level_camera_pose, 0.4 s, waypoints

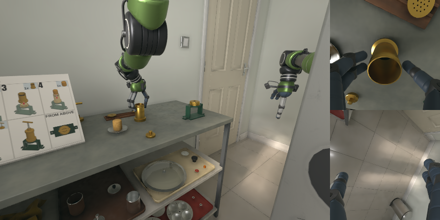R 581 220 765, 14 89 43, 35 -45 82, 126, tips 0 -75 146, 12 74 147, -12 74 147. L -141 236 808, 0 100 0, 66 0 75, 60, tips 0 39 145, 12 -38 146, -12 -38 147. Base. Camera 1093, 0 30 95, 100 0 0
R645555441514589543535455582126t500500500i500500500m500500500 L465559452500600500566500575060t500500500i500500500m500500500 B500500500

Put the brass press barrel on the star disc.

L465559452500600500566500576045t500492500i500508500m500508500
